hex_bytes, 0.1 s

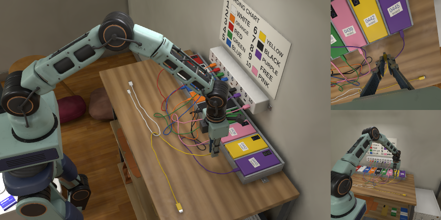R 167 1000 782, 5 100 1, 26 0 -97, 11. Base. Camera 1087, -1 71 70, 100 1 0

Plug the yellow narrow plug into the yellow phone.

85F7FC8658107FB796FFA800800800
